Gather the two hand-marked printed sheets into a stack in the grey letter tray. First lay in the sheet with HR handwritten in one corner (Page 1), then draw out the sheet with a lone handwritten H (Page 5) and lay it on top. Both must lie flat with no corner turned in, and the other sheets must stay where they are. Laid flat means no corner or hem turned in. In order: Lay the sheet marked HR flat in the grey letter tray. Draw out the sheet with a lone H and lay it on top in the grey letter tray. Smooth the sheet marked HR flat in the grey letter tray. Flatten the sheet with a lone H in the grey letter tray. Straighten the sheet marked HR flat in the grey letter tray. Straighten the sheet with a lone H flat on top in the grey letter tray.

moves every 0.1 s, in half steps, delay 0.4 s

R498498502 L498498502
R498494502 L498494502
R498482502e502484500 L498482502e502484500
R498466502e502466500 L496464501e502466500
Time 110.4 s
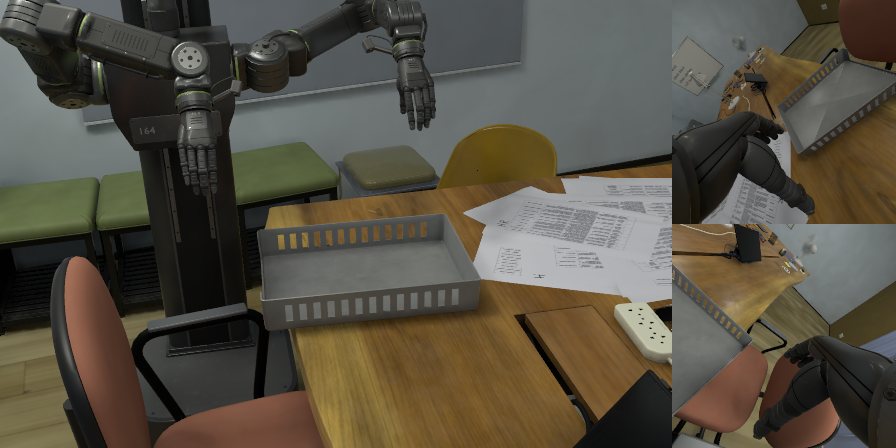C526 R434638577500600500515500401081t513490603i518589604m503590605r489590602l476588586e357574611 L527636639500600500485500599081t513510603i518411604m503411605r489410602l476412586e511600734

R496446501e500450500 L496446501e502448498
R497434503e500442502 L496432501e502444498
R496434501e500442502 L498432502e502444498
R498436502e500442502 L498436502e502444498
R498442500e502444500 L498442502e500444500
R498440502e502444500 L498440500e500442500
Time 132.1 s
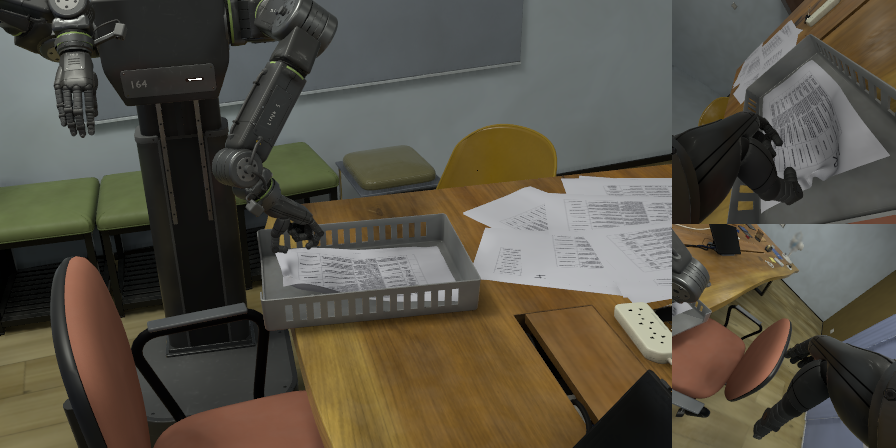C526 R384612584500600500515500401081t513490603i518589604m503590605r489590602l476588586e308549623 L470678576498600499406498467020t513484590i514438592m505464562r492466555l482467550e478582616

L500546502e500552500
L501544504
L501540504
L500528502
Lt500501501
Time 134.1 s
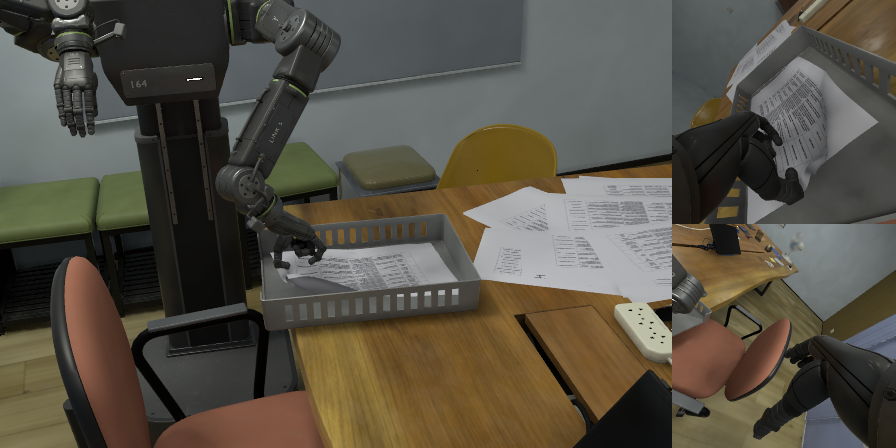C526 R384612584500600500515500401081t513490603i518589604m503590605r489590602l476588586e308549623 L471683576497600498405496469021t514484591i514438591m505464562r492466555l482467550e479590616

L500470502
L500484502
hold
hold
hold
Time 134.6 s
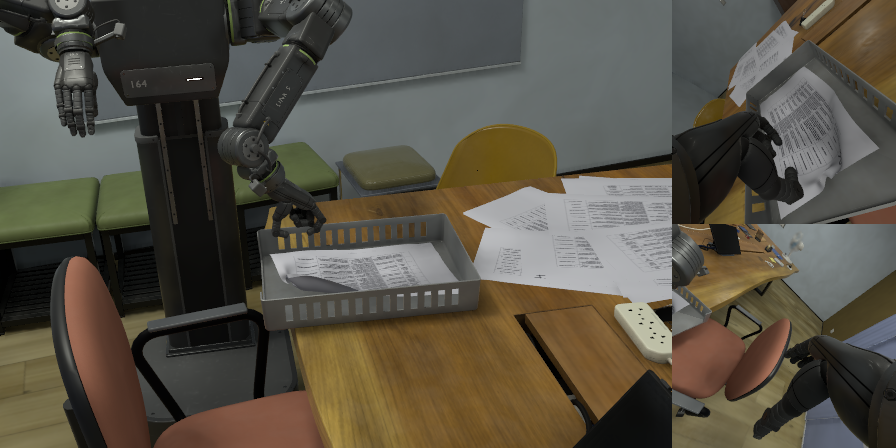C526 R384612584500600500515500401081t513490603i518589604m503590605r489590602l476588586e308549623 L471669576491600497405490469020t514484591i514437591m505464562r492466555l482467550e485578620

Rt500503501i500497501m500497500r500497500l500498501 L520498506500502500500
R502500502t500509501i500491501m500491500r500491500l500494503 L541496510500506498500
R516508501t500512501i500488501m500488500r500488500l500492504 L571494515500510498500
R535520499t500512500i500489500m500488500r500488500 L594492521500514498500e553482536
R558536494t500511500i500490500m500488500r500488500l501494503 L618490524500516498500
R578548489t500511500i500489500m500488500r500489500l501490502 L633490527501518496500
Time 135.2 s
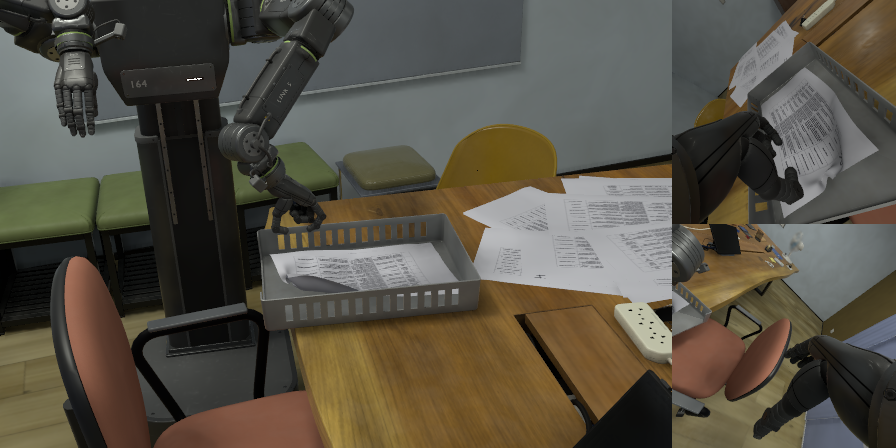C526 R384612584500600500515500401081t513490603i518588605m503589605r489589602l476587586e308549623 L471667576490599497405490469020t514484591i514437591m505464562r492466555l482467550e486577621

R596560488t500510500i500496500m500497500r500495500l500491501 L641490529501518496500
R607568485t500501500m500499500l500498500e623514437 L644490530501520494500
R616574485t500499500i500499500m500499500r500498500l500499499e632524441 L644490530501520496500e582514576
R619576484t501513498i500491499m500495499l500497500 L644488530501520494500e579522581
R619576484t500501500i500498500m500498500l500499500 L644488530501520494500e575534584
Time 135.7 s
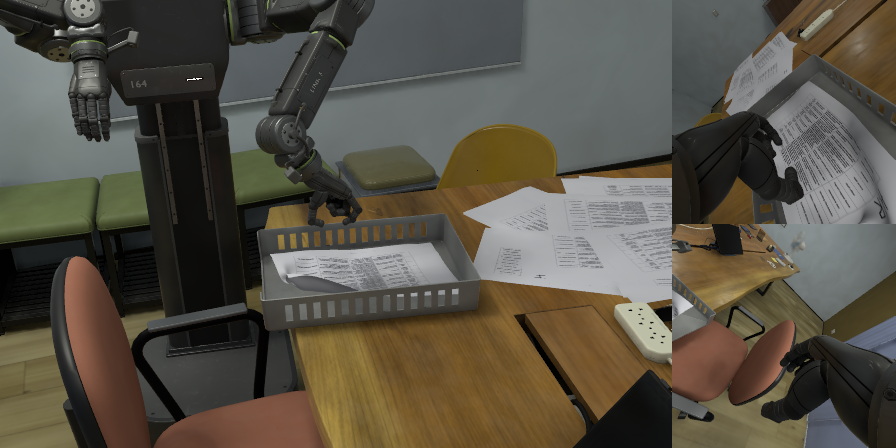C526 R392617583500600500515500401049t513508605i518570606m503570605r490570602l477575592e317549618 L490666580491600498403491478020t514484591i514437591m505464562r492466555l482467550e497574629

R619576484t500507499i500496500m500496500l500498500 L641488529499520494500e570542587
R619576484t499495500i500502500m500500501 L641492529499520494500e564554588
R619576484 L640496531499518494500e555560584
R619576484m500501500e615588481 L638504532501518494500e545566578
R617576485e600614480 L634510534498516492500e533564569
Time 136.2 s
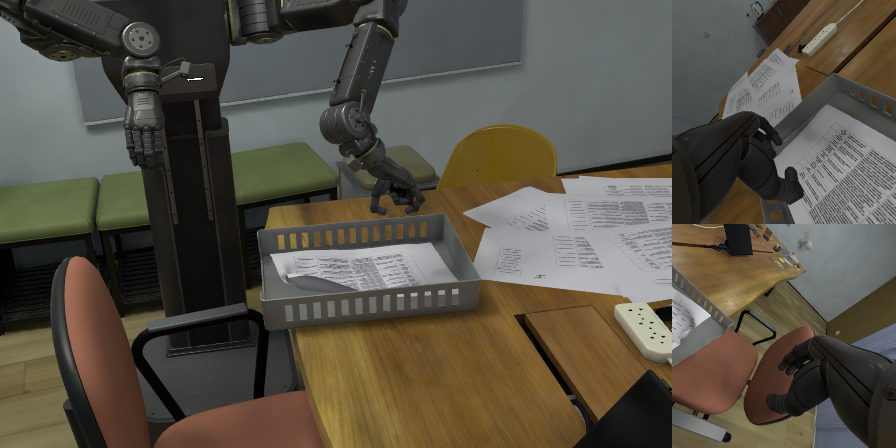C526 R414631580499600501515501401034t513518604i518563605m503566605r490566602l477569592e342553606 L519664585494600500401494492020t514484591i514437591m505464562r492466555l482467550e514576645

R614576486e586638483 L630516535498516492500e524556556
R607576485e578650493 L628520536498516492500e518548545
R596576488e573644507 L624526533498516492500
R584576490e570634520 L617532530498514492500e501524512
R572576495e562624530 L599544522499510494500e493530485
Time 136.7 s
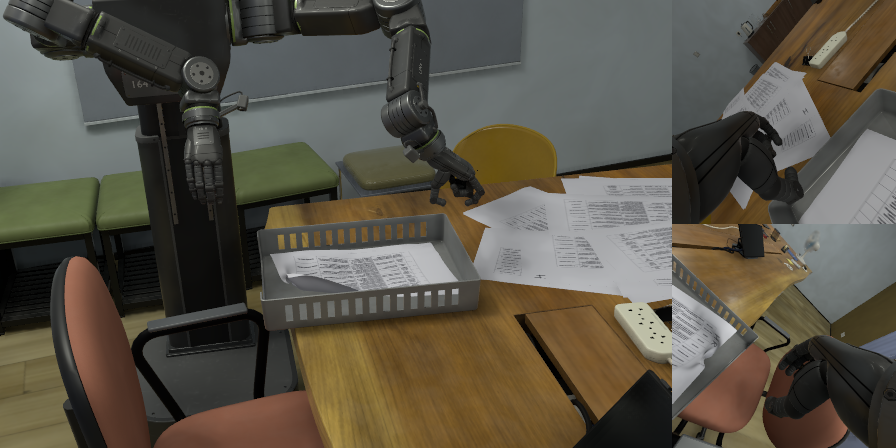C526 R436645576499600501515501401039t512514604i518565605m503565606r490566602l477568592e367568602 L544664590496600500400496504020t514484591i514437591m505464562r492466555l482467550e525587662

R563572497e561610538 L576552512499508494500
R549562500e554592540 L550554506
R536550498e539570537 L531548501
R521532502e524544526 L514532499
Re516526515
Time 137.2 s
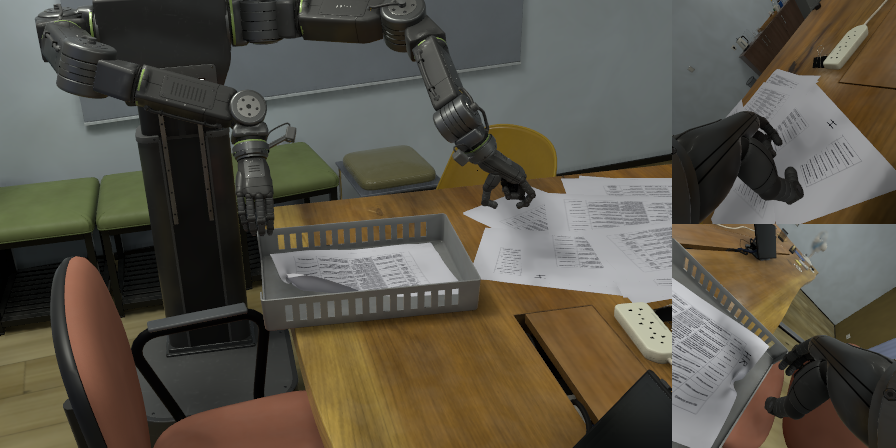C526 R459662574499600501515501401039t512513604i518565605m503565605r490566602l477568592e382596603 L572670597501600500401501515020t514484591i514437591m505464562r492466555l482467550e527594667

R500504502498500498500
L496498501498500500500
L496498501
hold
hold
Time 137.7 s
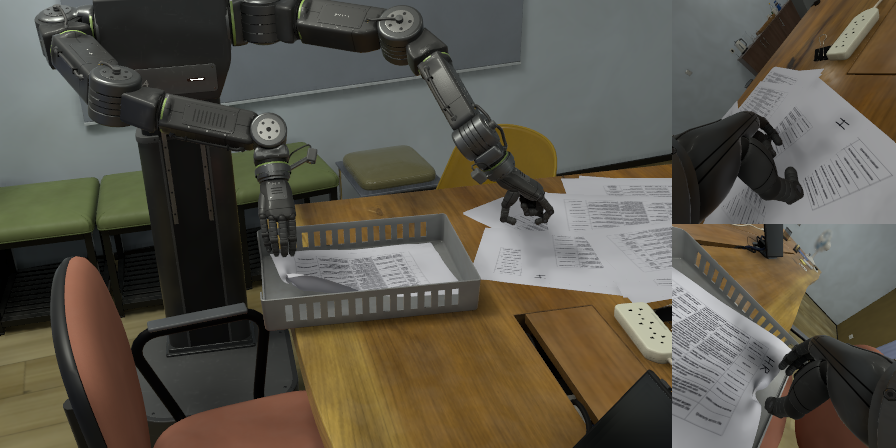C526 R466671573500600501515501401039t512513604i518565605m503565605r490566602l477568592e389609609 L580679598502600500402502517020t514484591i514437591m505464562r492466555l482467550e525599662

R500516500500490500500e497518505
R502534500500478500500e493538508
R502550500500470500500e490552510
R502556502500468500500e490554512
R502552502500474498500e495548513
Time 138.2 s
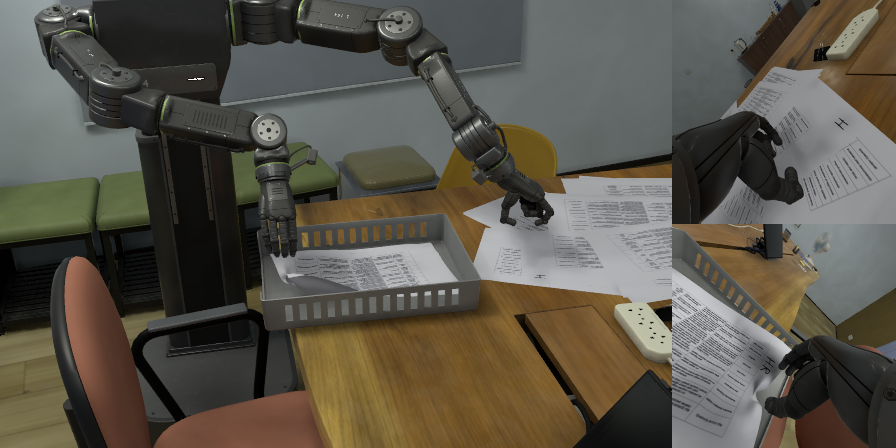C526 R467671573500600500515500401039t512513604i518565605m503565605r490566602l477568592e389609609 L580680597502600499402502517020t514484591i514437591m505464562r492466555l482467550e525600662

R500544502e499542516
R500536502498492498500e504534518
R498534502e508530519
R498534502500498500500e511526520
R497534503
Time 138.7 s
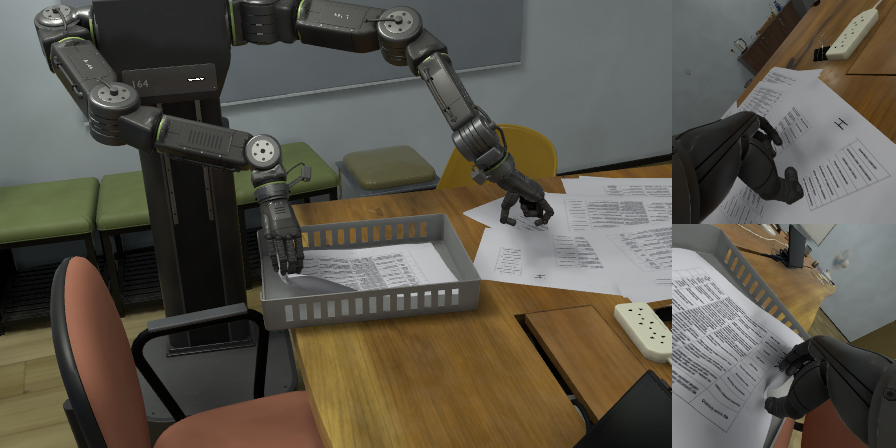C526 R468681573500600500533500406039t512513604i518565605m503565605r490566602l477568592e387617610 L580680597502600499402502517020t514484591i514437591m505464562r492466555l482467550e525600662

R497532503
R497530503
R497520503
hold
R496506501
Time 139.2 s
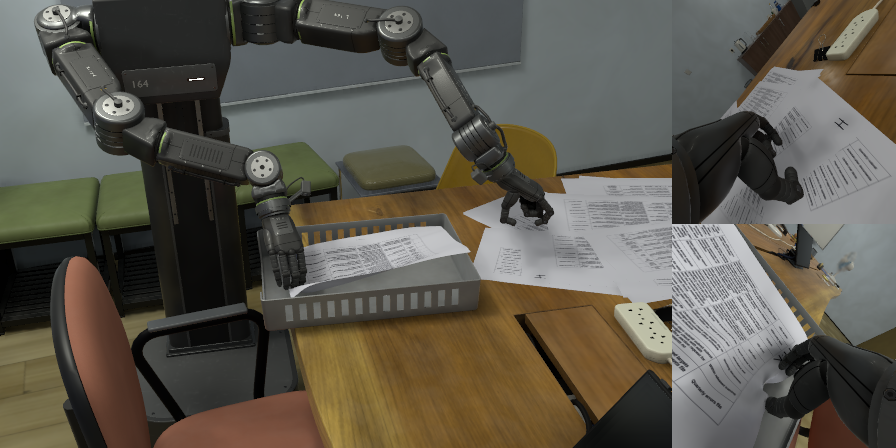C526 R468688573500600500536500407039t512513604i518565605m503565605r490566602l477568592e388623613 L580680597502600499402502517020t514484591i514437591m505464562r492466555l482467550e525600662

hold
hold
R498502500500500500500
hold
hold
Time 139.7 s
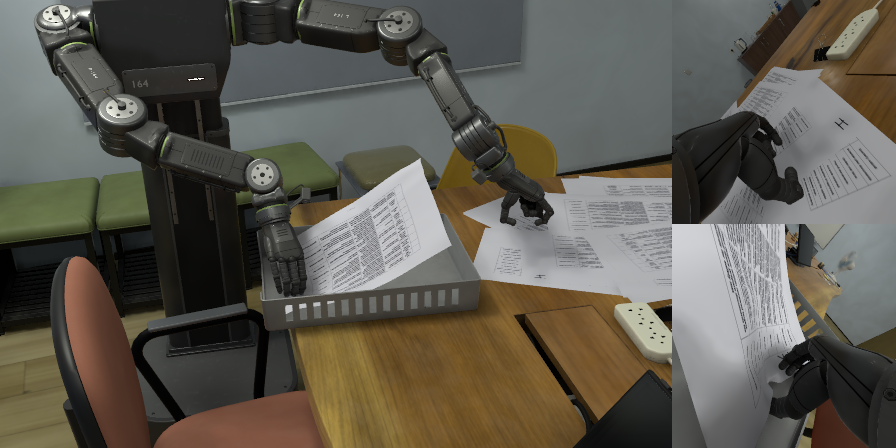C526 R468691573500600500536500407039t512513604i518565605m503565605r490566602l477568592e389625615 L580680598502600499402502517020t514484591i514437591m505464562r492466555l482467550e525600662

R497502503i500501501m500501501
Rt501500501m500502501
Ri500502501
Ri500502500
hold
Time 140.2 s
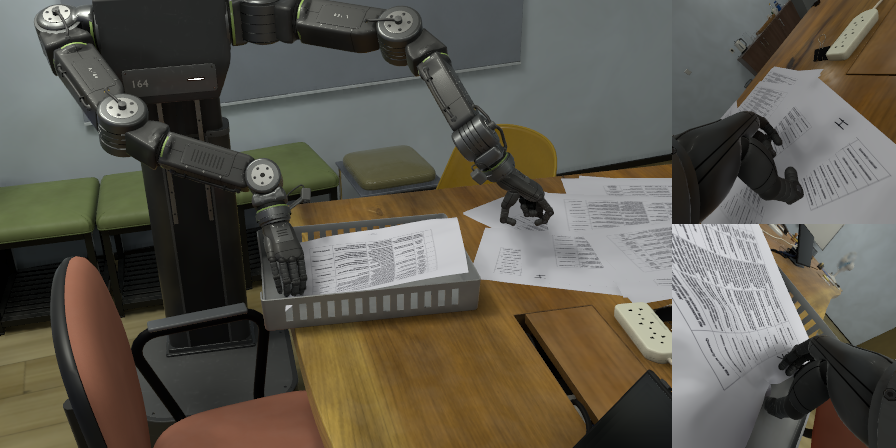C526 R468691573500600500536500407039t512513604i518564605m503564605r490566602l477568592e389625615 L580680598502600499402502517020t514484591i514437591m505464562r492466555l482467550e525600662

hold
Rt500500499
hold
hold
hold
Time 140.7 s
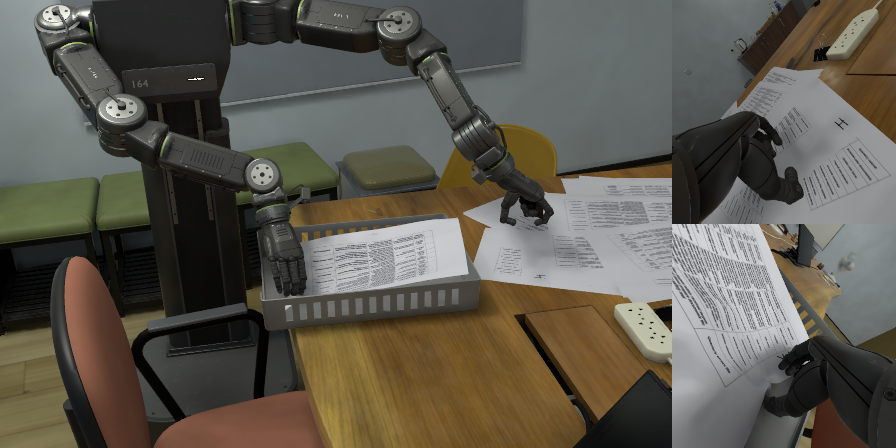C526 R468691573500600500536500407040t513513605i518565606m503565605r490566602l477568592e388625615 L580680598502600499402502517020t514484591i514437591m505464562r492466555l482467550e524600662

hold
R498500498509500504500
R498498498518500506500
R494498499518498506500t500500501
R488498501511494504500
R482500502505490503500m500502500
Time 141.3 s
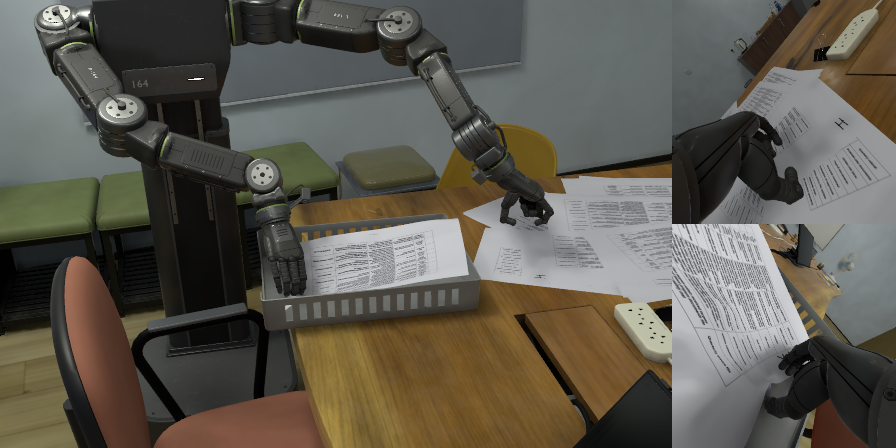C526 R468691573500600499536499407039t513513604i518565605m503565605r490566602l477568592e389625615 L580679598502600499402502517020t514484591i514437591m505464562r492466555l482467550e525600662

R478500501502488502500
R476502501502486502500
R476502503502486500500
R476502503502486500500m499500500
R480500502502488500500
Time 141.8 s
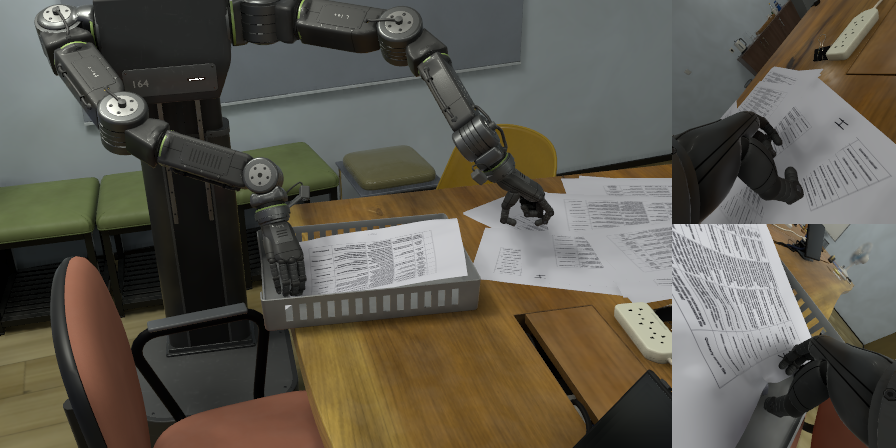C526 R467691573497600507539508408041t513513605i518566605m504566605r490566602l477568592e389624615 L580680597502600499402502517020t514484591i514437591m505464562r492466555l482467550e525600662

R484498501i500499499m499499500
R490492500500496502500m500499500
R494484501i500499500
R497474503
R497466503
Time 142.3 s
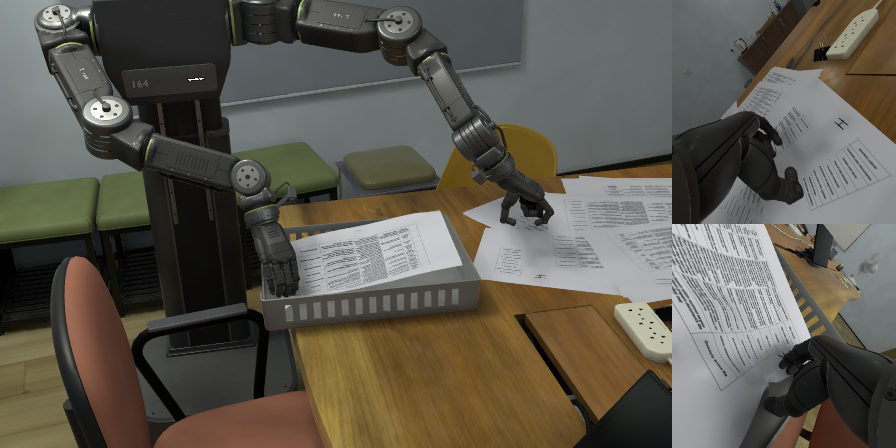C526 R463691573497600507547508412041t513513605i518567606m503567605r490566602l477568592e383624611 L580680597502600499402502517020t514484591i514437591m505464562r492466555l482467550e525600662

R497458503
R497452503
R498446502
R498440500
R498436502
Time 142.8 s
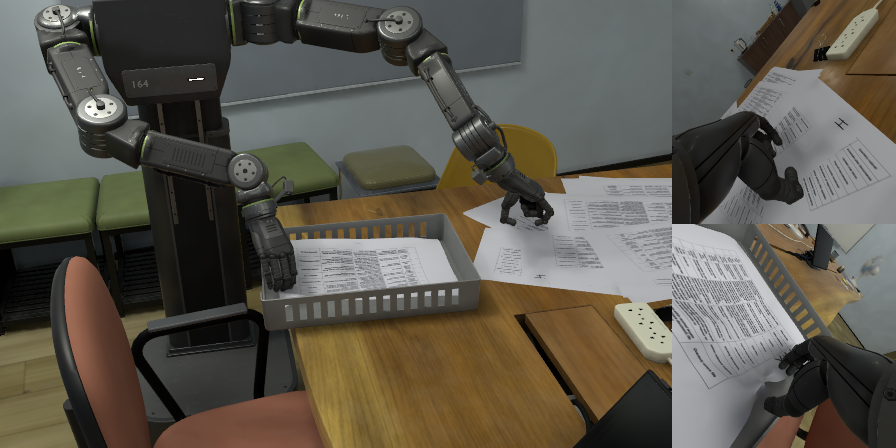C526 R462687573496600507548508413040t513513605i518566605m503566605r490566602l477568592e381623609 L580680597502600499402502517020t514484591i514437591m505464562r492466555l482467550e525600662

R498438500
R498446502
R498456502
R497468503
R497480503
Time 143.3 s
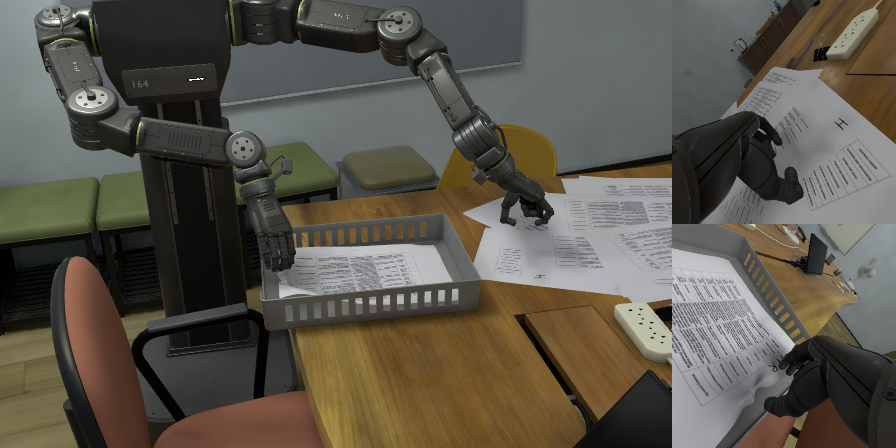C526 R462676573496600507548508413040t513513605i518566605m503566605r490566602l477568592e379618606 L580680597502600499402502517020t514484591i514437591m505464562r492466555l482467550e525600662

hold
hold
hold
hold
R503514503498508498500
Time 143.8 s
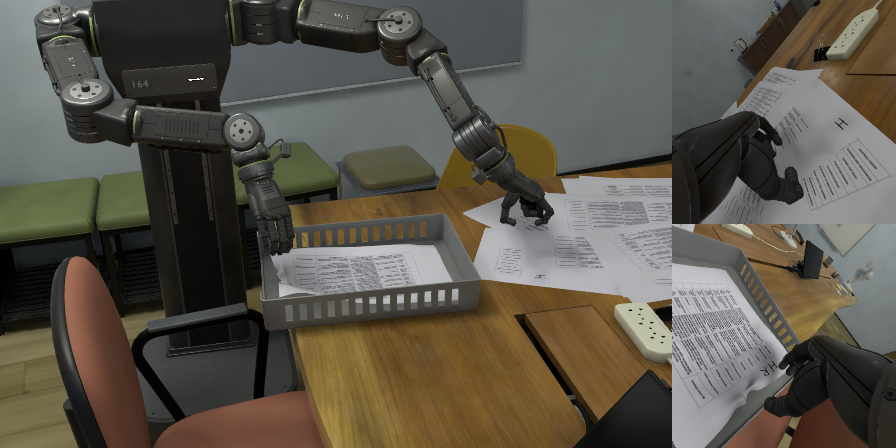C526 R462669573496600507548508413040t513513605i518566605m503566605r490566602l477568592e378614604 L580680597502600499402502517020t514484591i514437591m505464562r492466555l482467550e525600662

R507534505493516497500
R514556507491524496500
R519566510489528494500e543544538
R516564509489526494500
R512556508491520496500
R505546505493514497500
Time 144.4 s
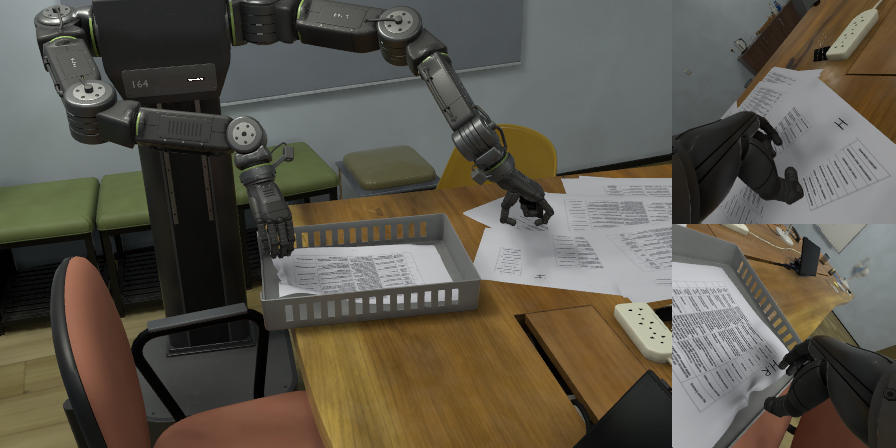C526 R463672573496600506544507410040t513513605i518566605m503566605r490566602l477568592e379614605 L580680597502600499402502517020t514484591i514437591m505464562r492466555l482467550e525600662

R501540504
R498536502
R498534502
R498532502
R498530502
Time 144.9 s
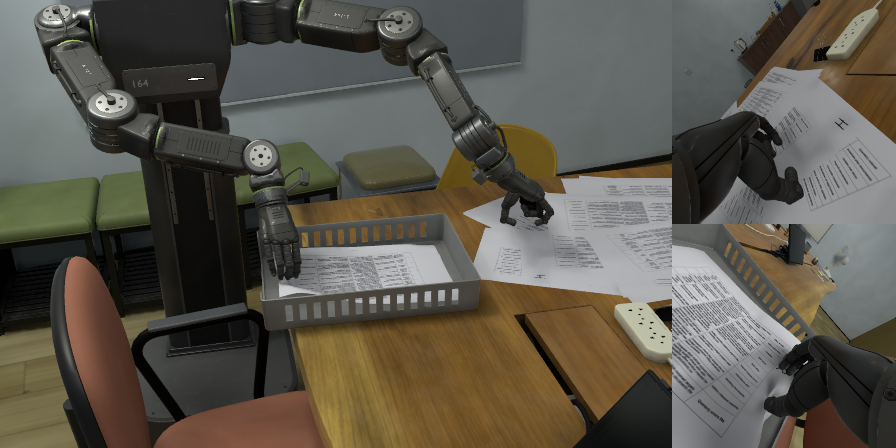C526 R466684574500600500530501405040t513513605i518566605m503566605r490566602l477568592e385621611 L580680597502600499402502517020t514484591i514437591m505464562r492466555l482467550e525599662

R497520503
R497510503m501499500
hold
Rt500500499
hold
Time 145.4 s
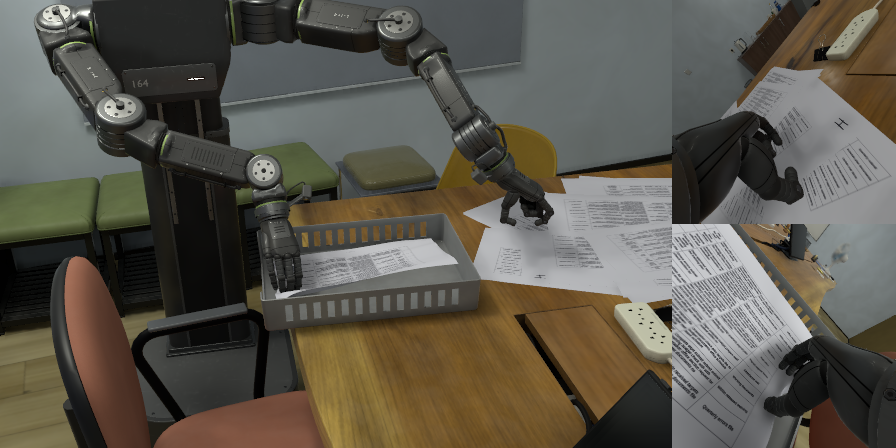C526 R466691574500600500529500404040t513513605i518566605m503566605r490566602l477568592e388625614 L580680597502600499402502517020t514484591i514437591m505464562r492466555l482467550e525599662

Rm500499500
hold
hold
hold
Rt500499500i500501500m500501500r500501500l500501500
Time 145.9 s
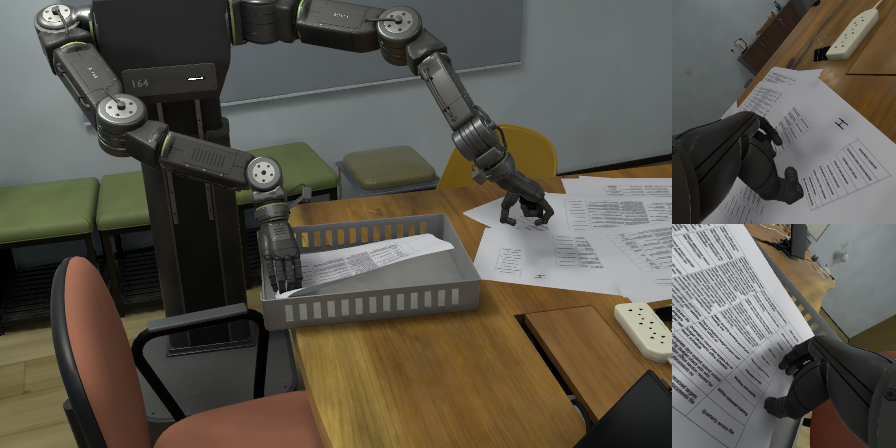C526 R466691574500600500529500404040t513513604i518565605m504566605r490566602l477568592e388625615 L580680597502600499402502517020t514484591i514437591m505464562r492466555l482467550e524600662

Rt500494501i500506500m500505500r500505500l500504500
Rt500493501i500507500m500506500
Rt500492501i500505500m500507501l500504500
Rt500492500i500502500
Ri500499500
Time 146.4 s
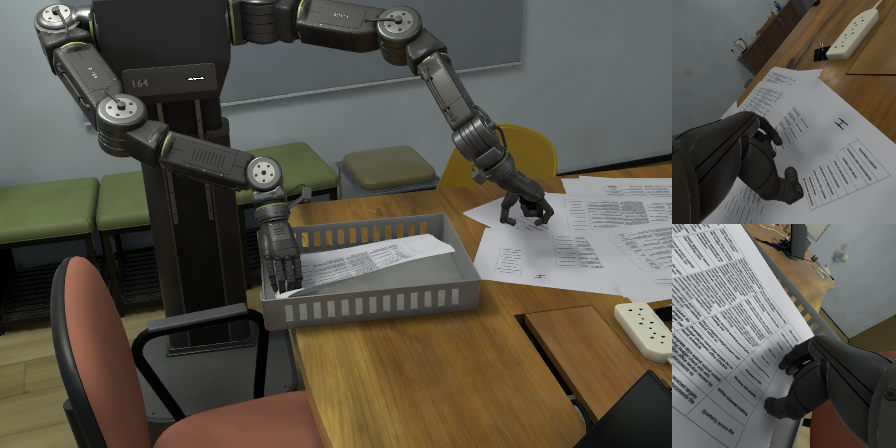C526 R466691574500600500529500404041t513513604i518566605m504566605r489567602l477568592e388625615 L580680597502600499402502517020t514484591i514437591m505464562r492466555l482467550e524600662

Rt500493500i500499500m499503500
Rm499504500
hold
Rt501495499
Rt501504500i500497500m500499500r500495500l500495500
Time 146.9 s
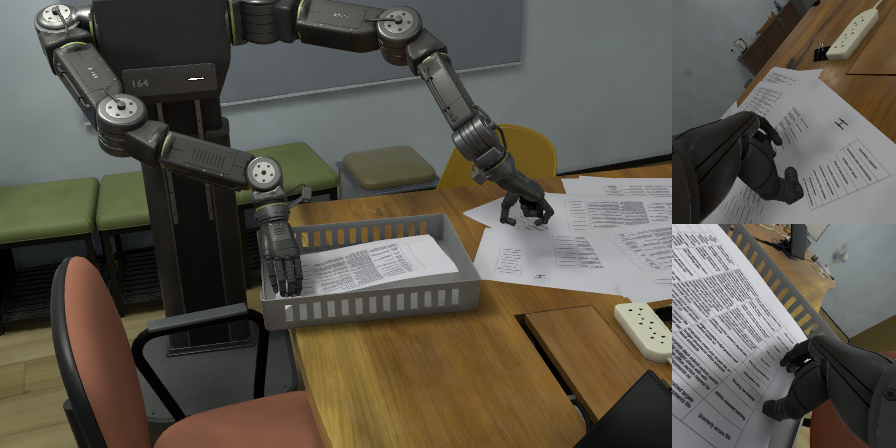C526 R466691574500600500529500404049t512509605i518571605m504571605r489571602l477573592e388625615 L580680597502600499402502517020t514484591i514437591m505464562r492466555l482467550e525600662

Rt501513499i500493500m501496500l500494500
Rt501519498i500490499m501494499
Rt501516498r500497500l500497500
Rt501509499i500495500m500493500r500494500l500495500
Rt500501500m500494500r500493500l500493500
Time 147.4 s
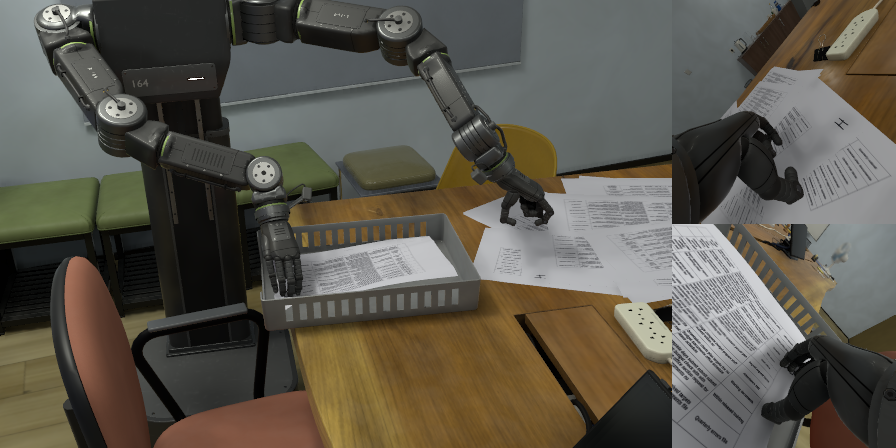C526 R466691574500600500529500404052t512507604i518569605m503573605r489568602l477570592e388625615 L580680597502600499402502517020t514484591i514437591m505464562r492466555l482467550e524599662

Rt500498501r500494500
Rm500496500r500496500l500496500
Ri500499500m500496500r500497500l500497500
hold
Rr500498500l500498500
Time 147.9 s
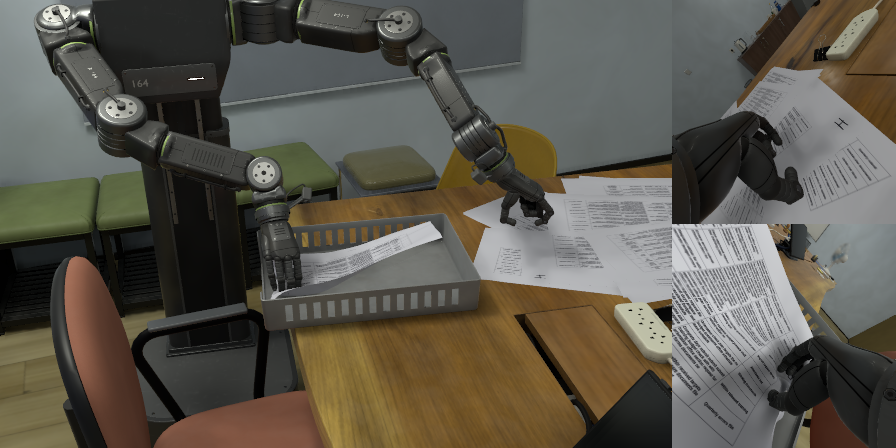C526 R466691574500600500529500404028t513521603i518560605m503565605r490560602l477561592e388625615 L580680597502600499402502517020t514484591i514437591m505464562r492466555l482467550e524600662

Rt500498500
hold
hold
hold
Rm500499501
hold
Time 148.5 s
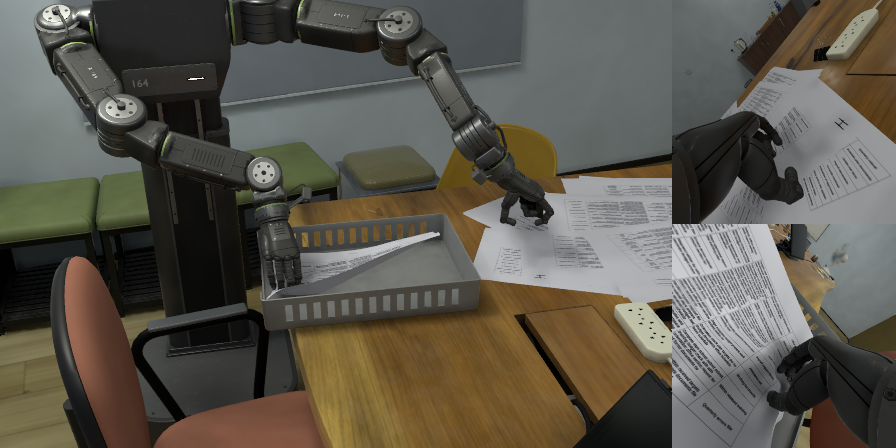C526 R466691574500600500529500404027t513520604i518558605m503562605r490556602l477557592e388625615 L580680597502600499402502517020t514484591i514437591m505464562r492466555l482467550e524599662

Rt499499501
R498500502
Rl500499500
R498500502m500498500r500499500
R497498503l500499500
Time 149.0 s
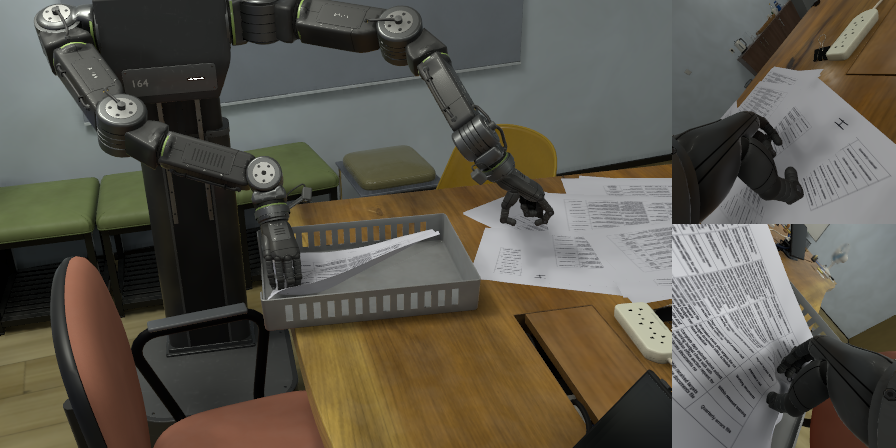C526 R466691574500600500529500404029t513519604i518558605m503562605r490555602l477557592e388625615 L580680597502600499402502517020t514484591i514437591m505464562r492466555l482467550e524599662

Rr500499500
Rr500499500l500499500
R498496502t500501500i500499500
R498494502
hold
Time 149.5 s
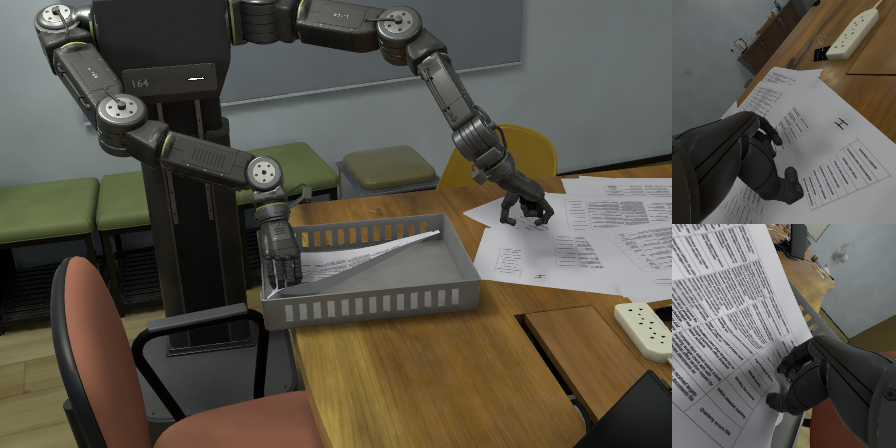C526 R466691574500600500529500404029t513518605i518558605m503561605r490555602l477556592e388625615 L580680597502600499402502517020t514484591i514437591m505464562r492466555l482467550e524600662

R496490501m500499500r500499500
R496486501l500499500
R496478501
R497472503m500499500
R498462502t500496500i500506501m500505500r500512500l500509500
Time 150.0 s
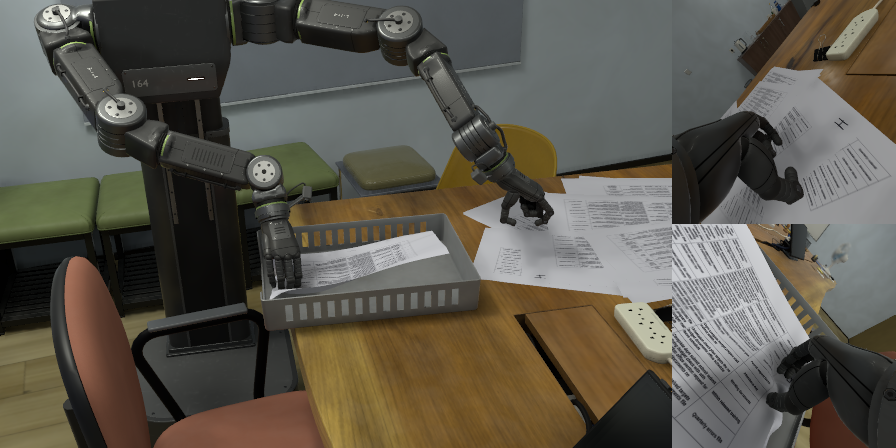C526 R466691574500600500529500404027t513519605i518558605m503560605r490554602l477555592e388625614 L580680597502600499402502517020t514484591i514437591m505464562r492466555l482467550e525599662

R498454502t500490500i500512500m500511500r500517500l500514500
R498444502t500489500i500512500m500511500r500515500l500514500
R497436503r500508500l501508499
R497434503l501505499
R496436501
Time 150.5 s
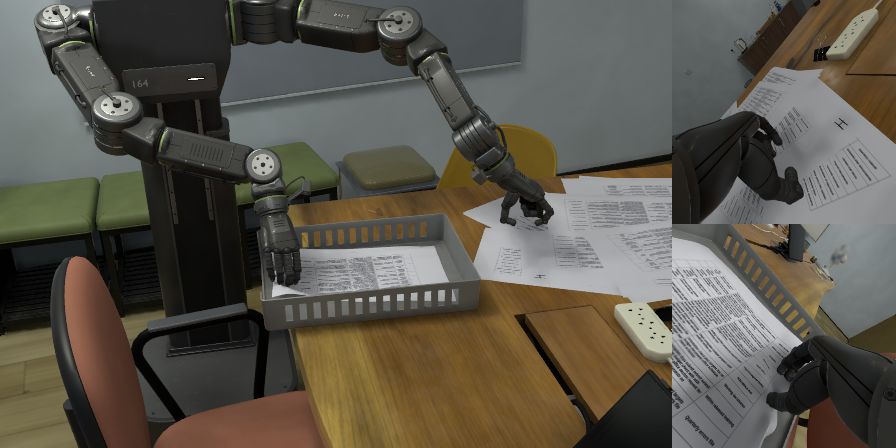C526 R466687574500600500529500404029t513518605i518559605m503560605r490556602l476557592e387623613 L580680597502600499402502517020t514484591i514437591m505464562r492466555l482467550e525599662

R498444502l500502500
R498458502
R498470500
hold
hold
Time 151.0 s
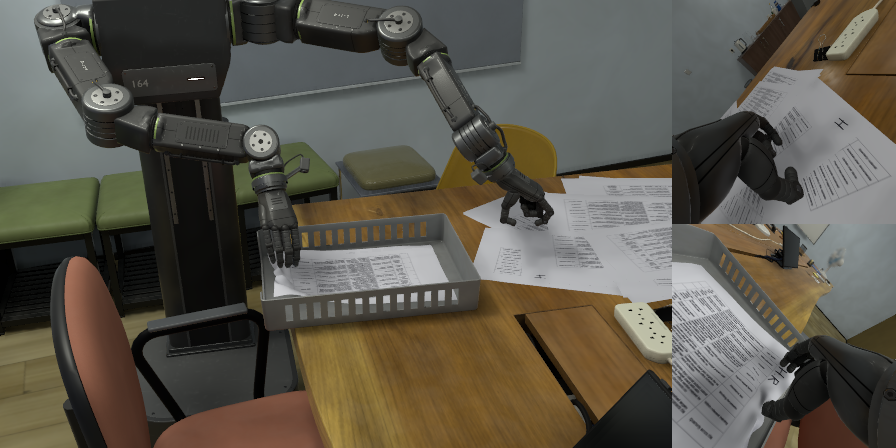C526 R466675574500600500529500404051t513508605i518571605m503571605r490571602l477572592e384617609 L580680597502600499402502517020t514484591i514437591m505464562r492466555l482467550e525599662

hold
hold
R486484503500502500500t500503500i500497500m500497500r500497500l500497500 L497502503t500497500i500502501
R472470504500504500500t500505500i500495500m500495500r500495500l500495500e478480482 L497506503t499498500i500502500
R456450503500506500500m500495500e459460470 L497512503t500491497i501509497m500500498r500500499l500500499
